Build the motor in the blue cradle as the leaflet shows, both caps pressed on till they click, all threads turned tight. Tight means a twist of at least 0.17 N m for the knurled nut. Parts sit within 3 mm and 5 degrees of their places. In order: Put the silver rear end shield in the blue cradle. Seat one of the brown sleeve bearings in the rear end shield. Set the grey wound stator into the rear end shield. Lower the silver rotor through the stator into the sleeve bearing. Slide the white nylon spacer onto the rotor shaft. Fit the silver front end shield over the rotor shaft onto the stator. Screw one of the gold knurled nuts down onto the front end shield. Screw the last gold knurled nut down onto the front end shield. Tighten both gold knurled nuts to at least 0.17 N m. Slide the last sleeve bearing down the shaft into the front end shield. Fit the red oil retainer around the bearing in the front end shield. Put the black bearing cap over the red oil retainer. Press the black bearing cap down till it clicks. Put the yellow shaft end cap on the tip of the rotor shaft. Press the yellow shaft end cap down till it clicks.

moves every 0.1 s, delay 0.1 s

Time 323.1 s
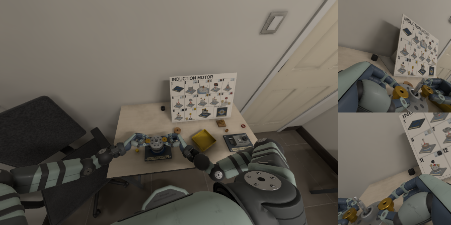C550 R496637315403521512513501599011t516522604i516553605m505537553r492536547e599611290 L473636314597521491491500400010t513477604i513447605m506462553r492464547e384585257 E484551

hold
hold
R499500499 L499499500501505500500
L501500500501509500500
L500500500500507500500
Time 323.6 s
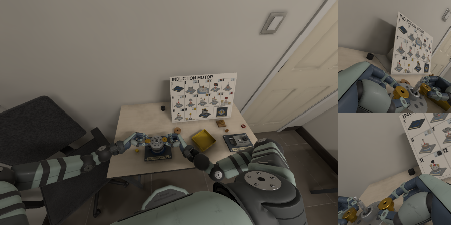C550 R496637315403521512513501599011t516522604i516553605m505537553r492536547e599611290 L473636314596521484484500401010t513477604i513447605m506462553r492464547e385584259 E484551

hold
hold
L499499499500505499500
L499499500500509499500
L499499500500508500500t504464482i507533482r499499499
